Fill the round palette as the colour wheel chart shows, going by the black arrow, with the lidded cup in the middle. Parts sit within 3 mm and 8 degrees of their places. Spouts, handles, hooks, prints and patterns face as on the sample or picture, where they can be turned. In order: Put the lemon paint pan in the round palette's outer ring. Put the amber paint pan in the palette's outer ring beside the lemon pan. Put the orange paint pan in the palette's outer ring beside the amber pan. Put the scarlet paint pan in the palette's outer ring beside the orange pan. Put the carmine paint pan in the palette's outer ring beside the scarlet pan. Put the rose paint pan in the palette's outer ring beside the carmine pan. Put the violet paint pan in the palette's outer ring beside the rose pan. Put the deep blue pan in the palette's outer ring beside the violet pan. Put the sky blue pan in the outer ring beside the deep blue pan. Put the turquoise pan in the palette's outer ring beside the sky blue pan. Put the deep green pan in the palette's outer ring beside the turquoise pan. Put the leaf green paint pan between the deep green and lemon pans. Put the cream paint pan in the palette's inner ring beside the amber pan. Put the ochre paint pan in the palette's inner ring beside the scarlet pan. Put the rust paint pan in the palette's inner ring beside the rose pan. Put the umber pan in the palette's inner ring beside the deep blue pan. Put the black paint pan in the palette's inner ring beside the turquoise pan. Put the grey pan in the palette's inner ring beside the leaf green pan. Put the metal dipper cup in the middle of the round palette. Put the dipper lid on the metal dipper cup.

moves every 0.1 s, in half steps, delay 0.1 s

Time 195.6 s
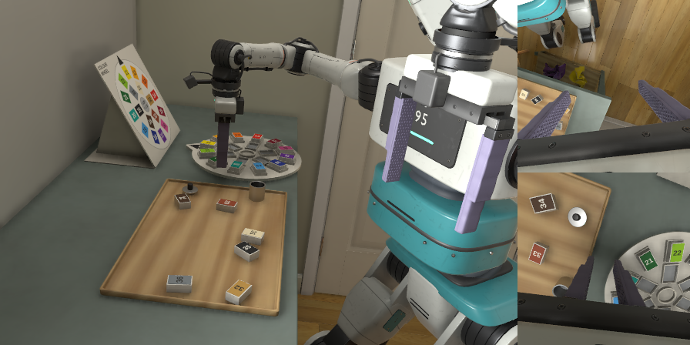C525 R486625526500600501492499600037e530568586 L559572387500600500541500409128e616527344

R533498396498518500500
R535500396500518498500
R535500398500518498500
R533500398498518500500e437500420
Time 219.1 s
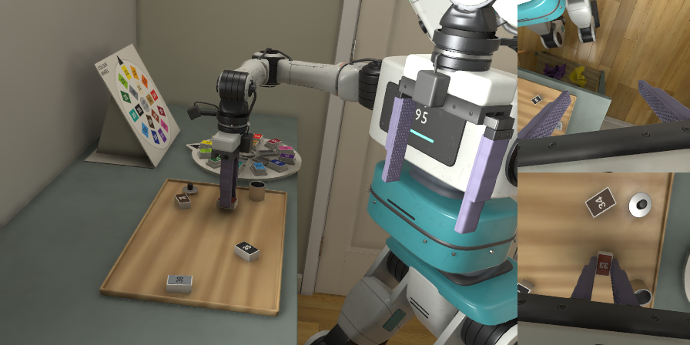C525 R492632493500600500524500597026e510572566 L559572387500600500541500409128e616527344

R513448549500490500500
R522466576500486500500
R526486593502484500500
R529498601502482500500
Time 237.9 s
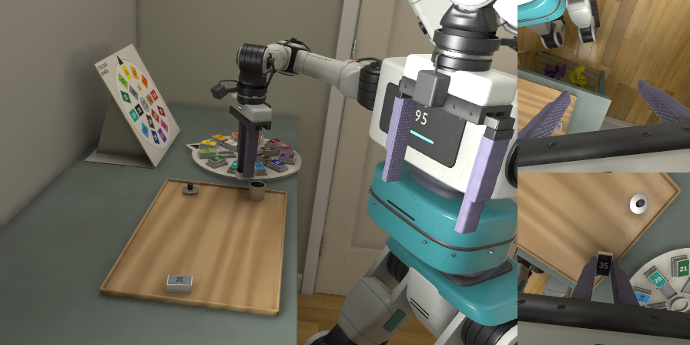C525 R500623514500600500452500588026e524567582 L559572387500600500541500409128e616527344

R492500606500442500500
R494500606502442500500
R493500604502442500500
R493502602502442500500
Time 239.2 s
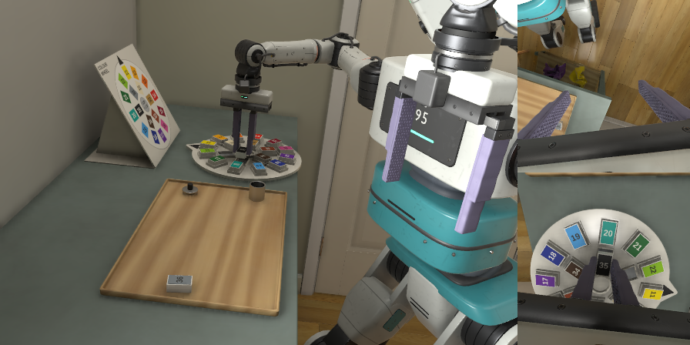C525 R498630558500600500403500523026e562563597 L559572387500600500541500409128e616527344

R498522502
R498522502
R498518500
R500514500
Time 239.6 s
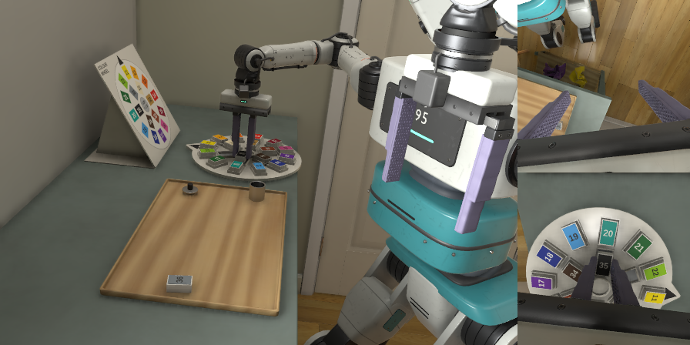C525 R497633559500600500402500522026e562563597 L559572387500600500541500409128e616527344

R500510500
hold
R502504500
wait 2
R500500500
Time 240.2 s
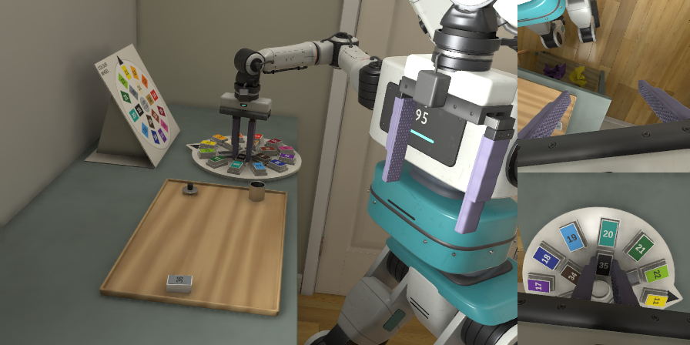C525 R497635559500600500402500522026e562563597 L559572387500600500541500409128e616527344

hold
hold
hold
R500500500500500500511
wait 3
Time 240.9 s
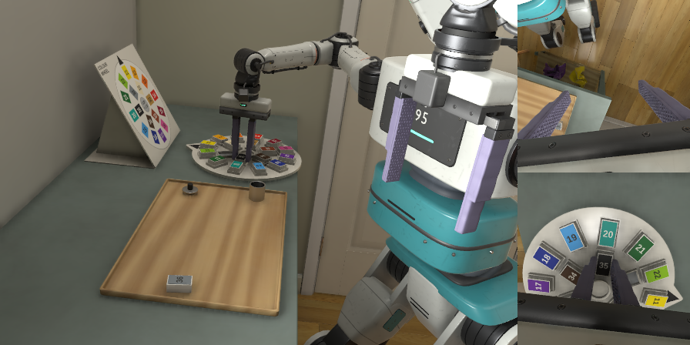C525 R497635559500600500402500522026e562563597 L559572387500600500541500409128e616527344

hold
hold
R500492498
R499472494
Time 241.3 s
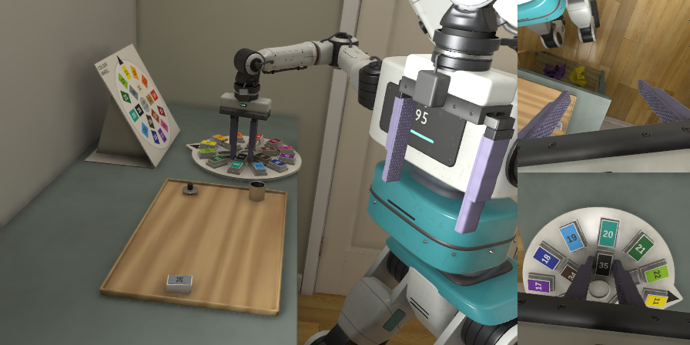C525 R497635559500600500402500522037e562563597 L559572387500600500541500409128e616527344

R499458480500502500500
R495460450500510500500
R488470423500518500500
R484484407502524498500
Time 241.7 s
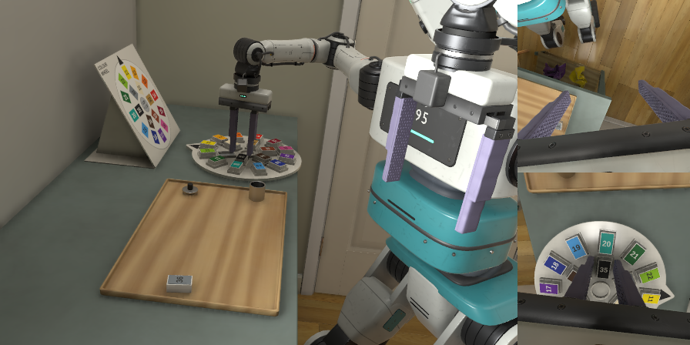C525 R496627551500600500404500527037e558563597 L559572387500600500541500409128e616527344

R485496399500526498500
R484500395500528500500
R484500395500530500500
R484502395498530500500
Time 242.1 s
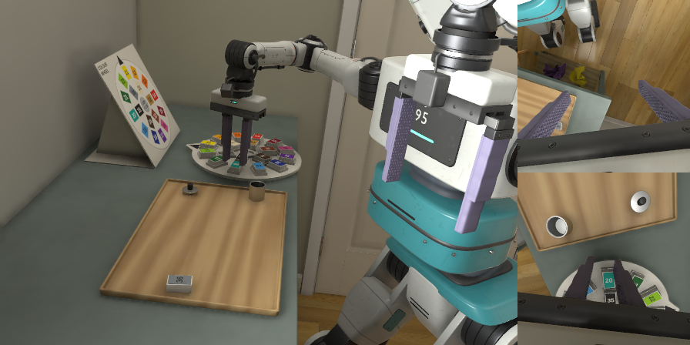C525 R493625529500600501411500546037e539566590 L559572387500600500541500409128e616527344

R484502395498530500500
R484500395500530500500e415508432
R482498395500530502500e422500427
R483498397498528502500
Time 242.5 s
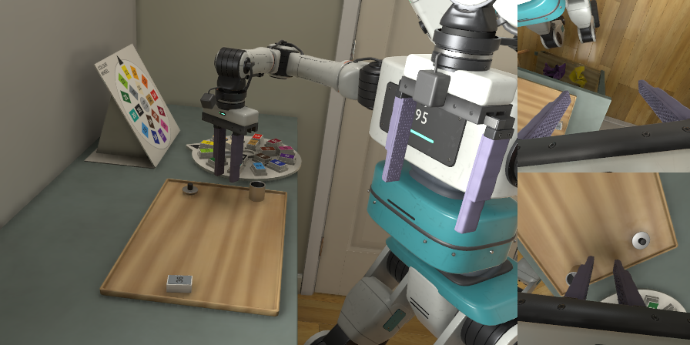C525 R489626506501600501424500565037e518569576 L559572387500600500541500409128e616527344

R484500397498528500500
R484502395498530500500
R484500395498530500500
R484500397500528500500
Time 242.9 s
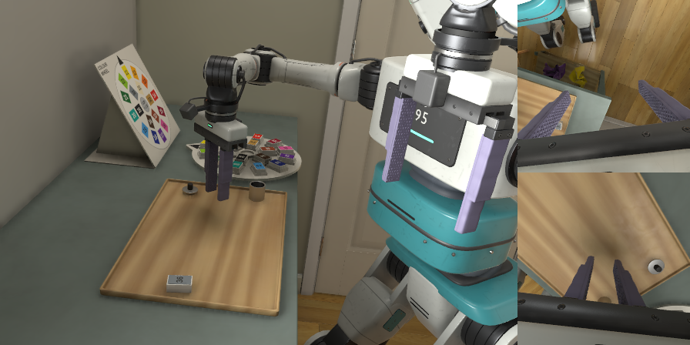C525 R486626482501600500440500580037e504569557 L559572387500600500541500409128e616527344

R484500397500528502500
R484500395498528502500
R484500395498528502500
R484500395498528500500
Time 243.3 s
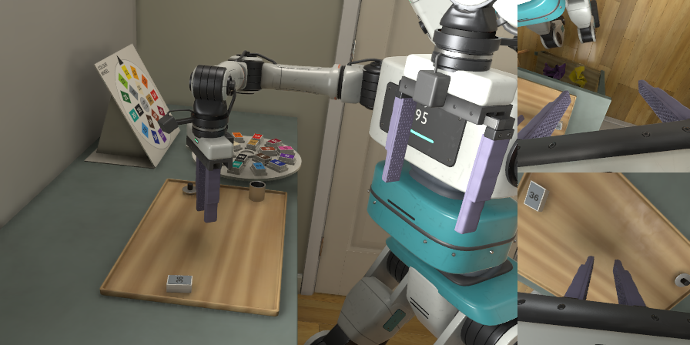C525 R482626460501600501459499591037e496570535 L559572387500600500541500409128e616527344

R484500395498528500500
R482500395498530502500
R483500399498528502500
R484502407498524502500
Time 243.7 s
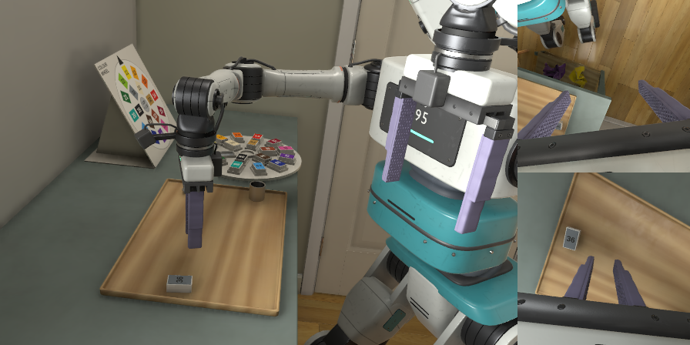C525 R479626436501600501480499598037e495569511 L559572387500600500541500409128e616527344

R486506423498518502500
R490510445498512502500
R493510467
R496506486498502500500
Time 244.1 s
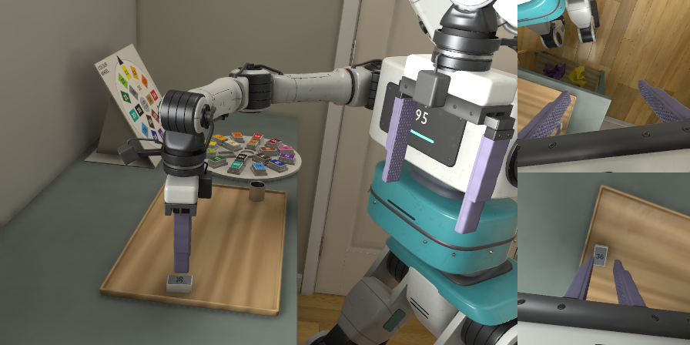C525 R477627421501600501492499600037e500568493 L559572387500600500541500409128e616527344

hold
hold
hold
R500524498
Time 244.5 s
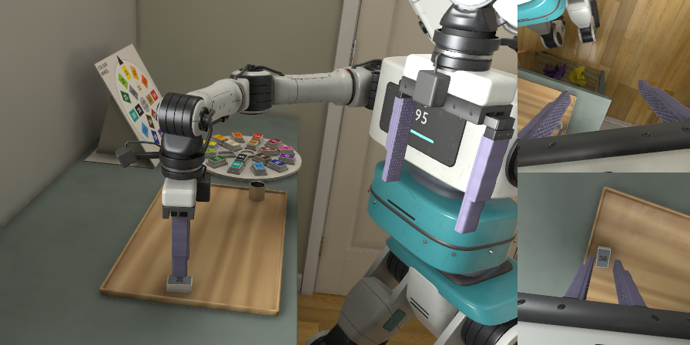C525 R476628421501600500493500600037e500568491 L559572387500600500541500409128e616527344

R500544498
R500544500
R500528500500500502500
R500514500
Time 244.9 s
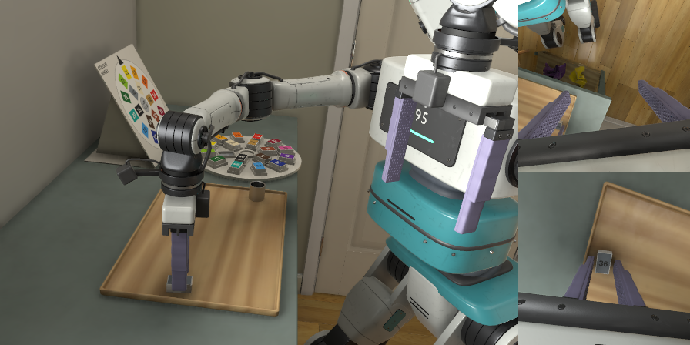C525 R476635420501600500493500600037e500571491 L559572387500600500541500409128e616527344

hold
hold
R500500500500500500485
hold
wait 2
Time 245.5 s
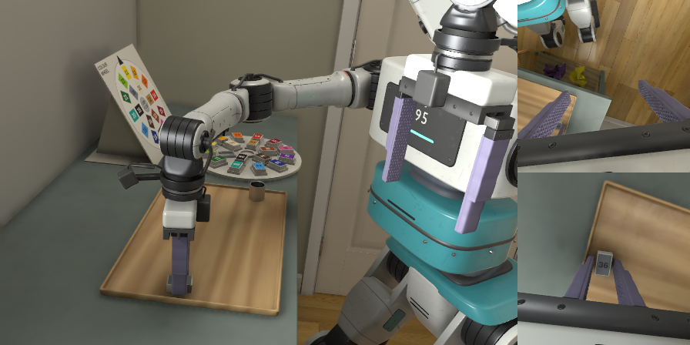C525 R476636420500600500493500600036e500572491 L559572387500600500541500409128e616527344

hold
hold
R500500500500500500496
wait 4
R500474500
R501448504
R502440526
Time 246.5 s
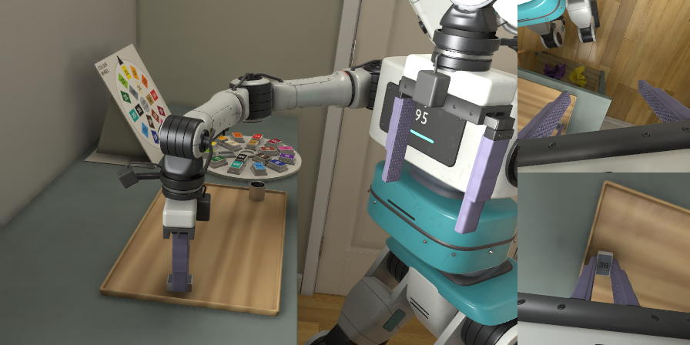C525 R476635420500600500493500600026e500571491 L559572387500600500541500409128e616527344

R504448554500498500500
R504466582500496498500
R507486600500496498500
R506498606502496498500
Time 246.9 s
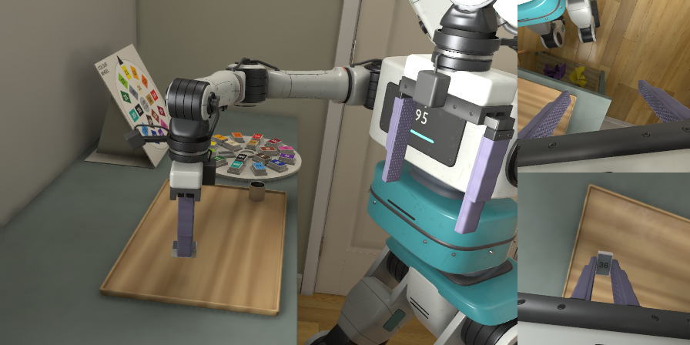C525 R477624431499600500491500600026e496567503 L559572387500600500541500409128e616527344

R508502610502494498500
R508502610502494498500
R508500608502496498500
R508500608502496498500
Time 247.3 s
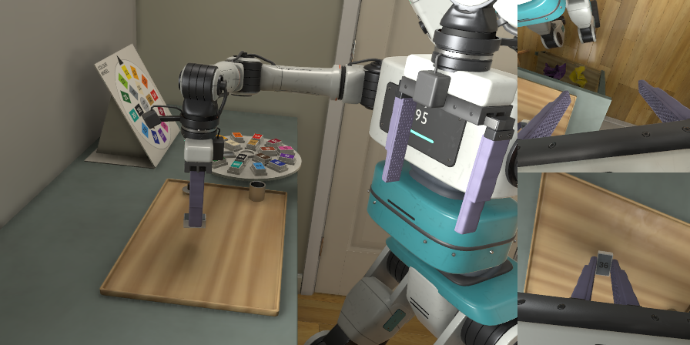C525 R479623455499600499488501599026e495569528 L559572387500600500541500409128e616527344

R508502608502494498500
R507502610
R506500608502496500500
R508500608500494500500
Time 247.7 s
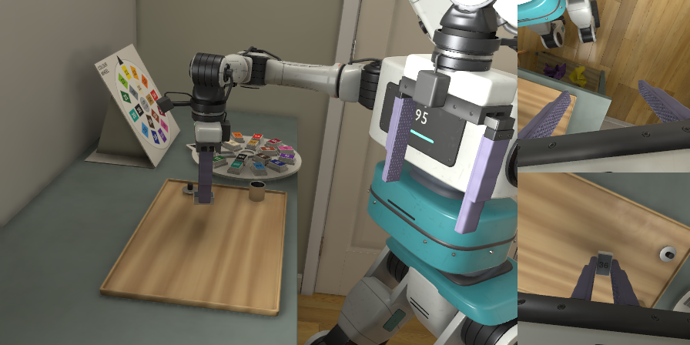C525 R480623479500600500484500599026e501570550 L559572387500600500541500409128e616527344

R508500608
R506500608502496500500
R506500606502496500500
R508500606502496498500
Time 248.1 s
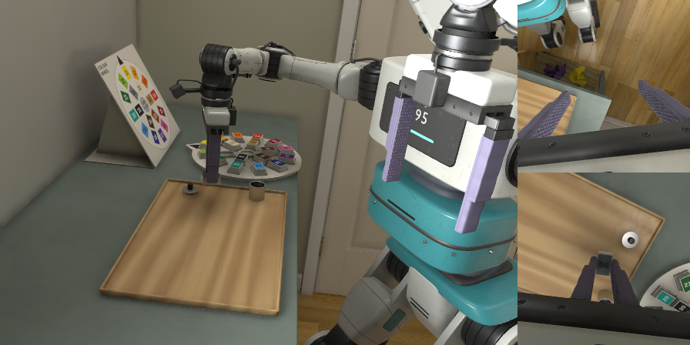C525 R482623503499600499481501598026e513569571 L559572387500600500541500409128e616527344

R508500608502494498500
R506500608
R506500608500496500500
R506500608500496500500
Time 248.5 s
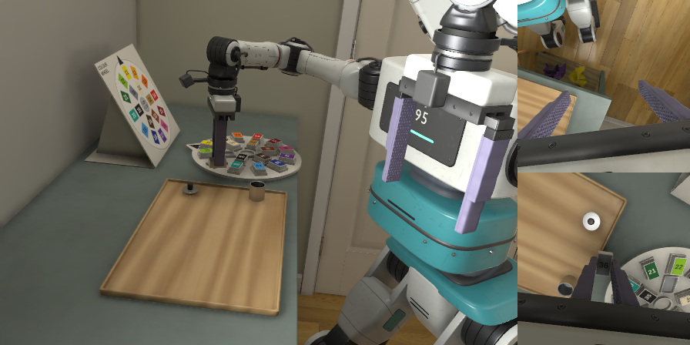C525 R483623527500600500477500597026e529567585 L559572387500600500541500409128e616527344

R506500606502496500500
R508500606502494500500e567494530
R508502606
R505510598500496502500
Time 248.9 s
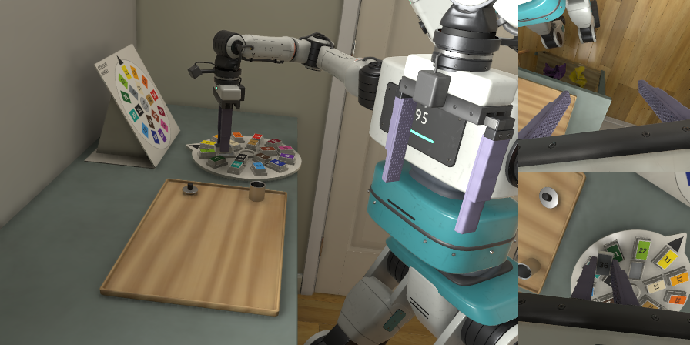C525 R485623550500600500473501596026e546564594 L559572387500600500541500409128e616527344

R504520582
R504526554502498500500
R502528528
R500518510
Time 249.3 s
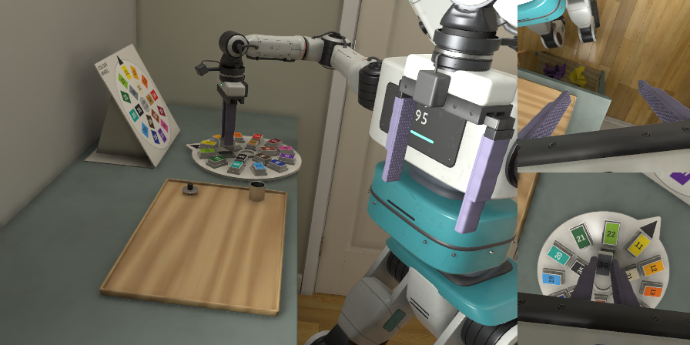C525 R486627568500600499472501596026e556563596 L559572387500600500541500409128e616527344

R500506502
hold
R500500500
R500502500
R502512498
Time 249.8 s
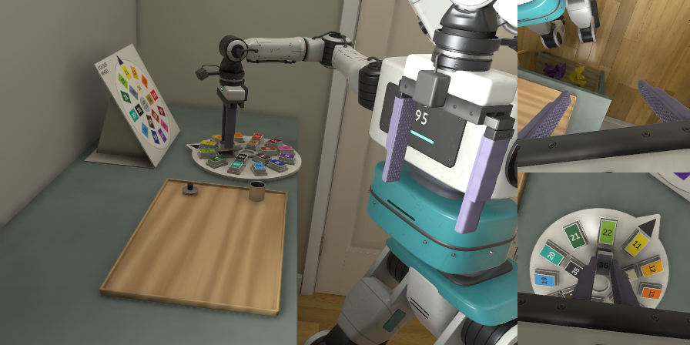C525 R486629569500600500471500596026e556563596 L559572387500600500541500409128e616527344

R502520498
R502522500
R500520500
R500514500
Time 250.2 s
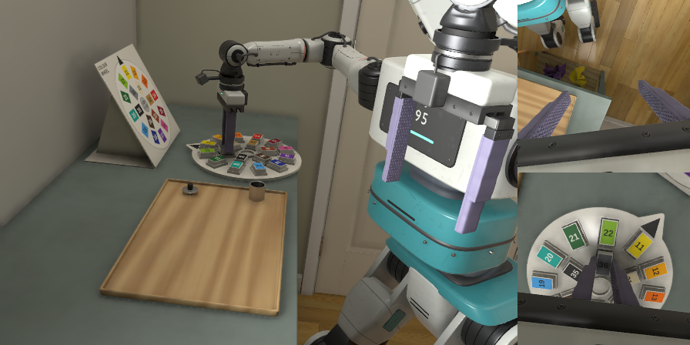C525 R487633569500600500471500596026e556563596 L559572387500600500541500409128e616527344

R500510500
hold
R500504500
hold
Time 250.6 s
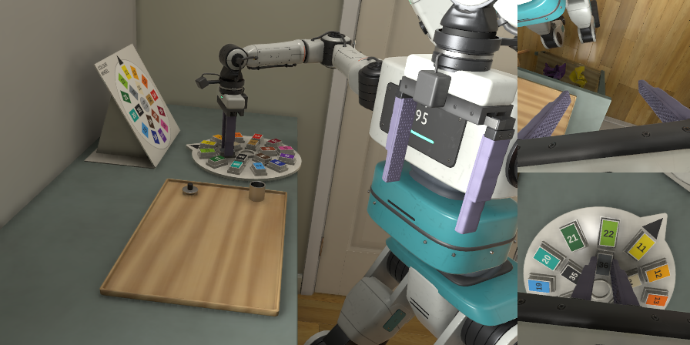C525 R487635569500600500471500596026e556562596 L559572387500600500541500409128e616527344

hold
R500500500
hold
hold
hold
R500500500500500500511
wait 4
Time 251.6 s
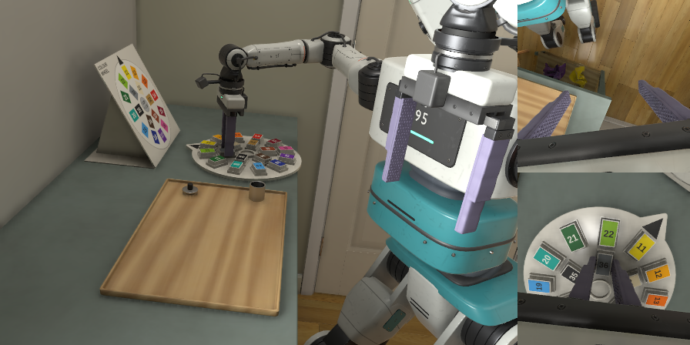C525 R486635569500600500471500596037e556562596 L559572387500600500541500409128e616527344

hold
R500492500
R502474498
R506458487500500500515
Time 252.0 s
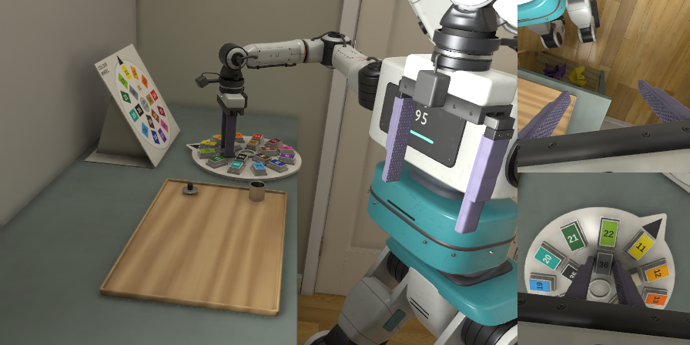C525 R487634569500600500471500596037e556562596 L559572387500600500541500409128e616527344

R513454464
R521462438
R529478421
R533492412
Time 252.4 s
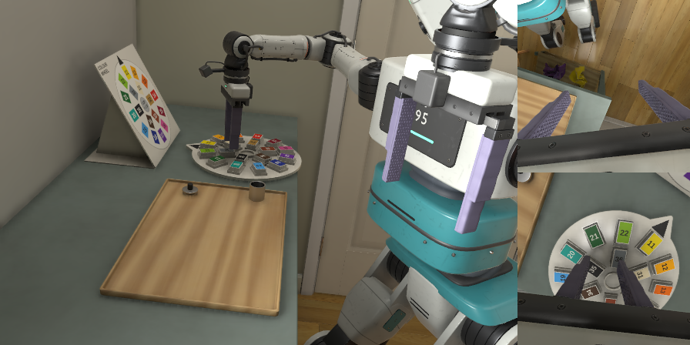C525 R490625559500600500471500596052e556562596 L559572387500600500541500409128e616527344

R535498408
R533500408
R533502408
R533500408
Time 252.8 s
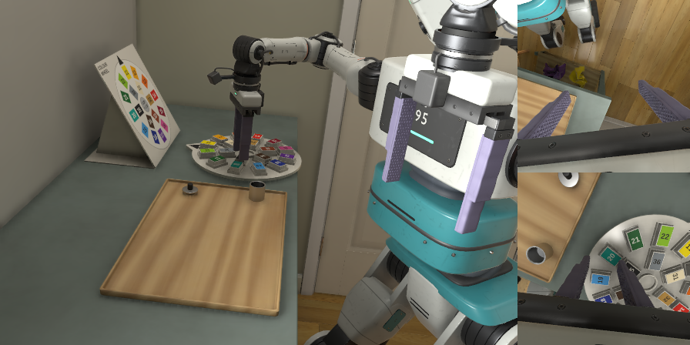C525 R497624539499600501471499596052e549563595 L559572387500600500541500409128e616527344

R533500410
R533502412
R530502419
R524504432
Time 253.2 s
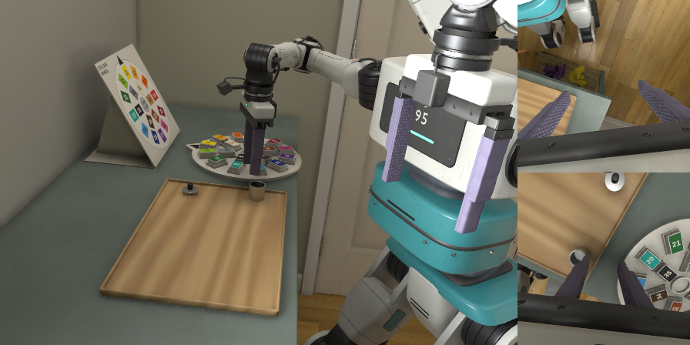C525 R505625519500600500471499596052e536566589 L559572387500600500541500409128e616527344

R517508451
R512508470e475500484
R506504487
hold
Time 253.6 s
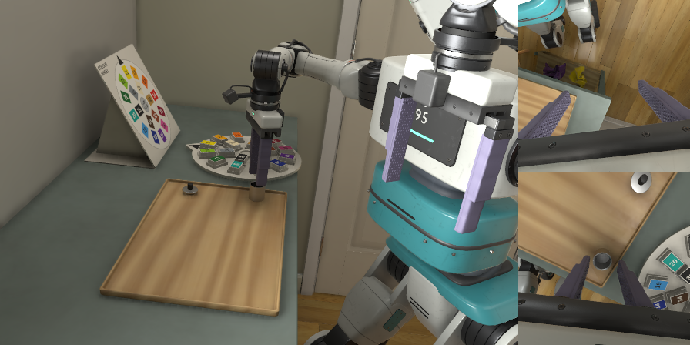C525 R508626510500600500471500596052e526568583 L559572387500600500541500409128e616527344

hold
hold
R502518500
R504536501
R502536502
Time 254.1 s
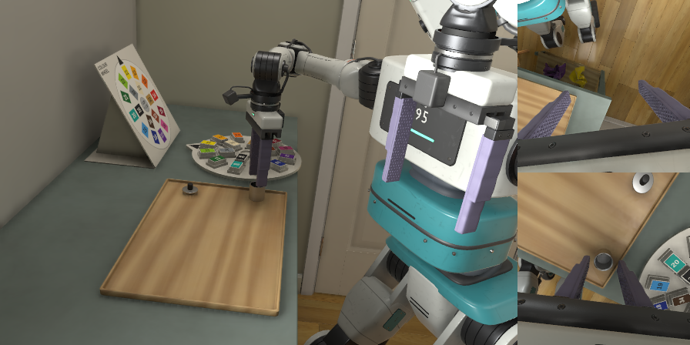C525 R508627510500600500471500596052e526568583 L559572387500600500541500409128e616527344

R500526500
R500514500
hold
R500500500
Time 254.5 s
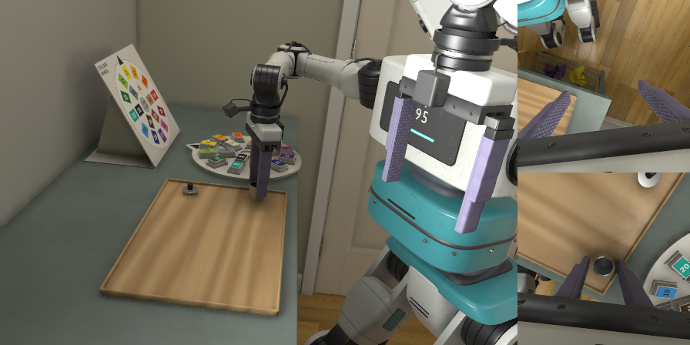C525 R509633510500600500471500596052e526569583 L559572387500600500541500409128e616527344

R500500500500498500482
hold
R500500500500500500500
hold
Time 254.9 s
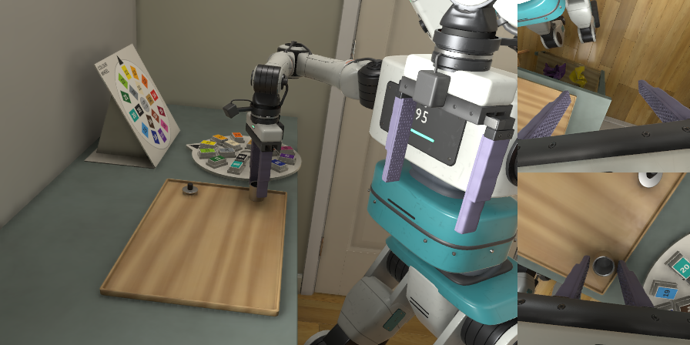C525 R509633510500600500470500596052e526569583 L559572387500600500541500409128e616527344

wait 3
R500500500500500500496
hold
hold
R500476500
R499452506
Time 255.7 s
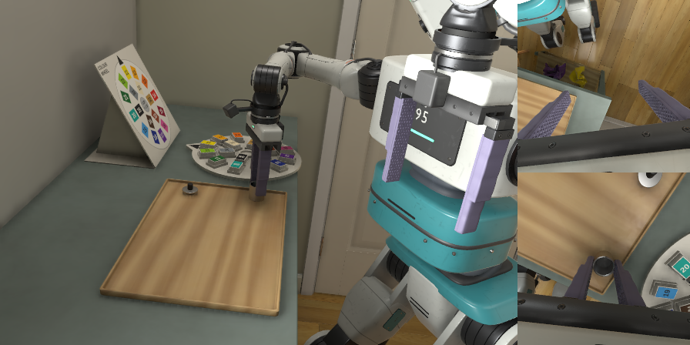C525 R509633510500600500471500596037e526569583 L559572387500600500541500409128e616527344

R497444531
R493450558
R490468580
R488486595e590486545
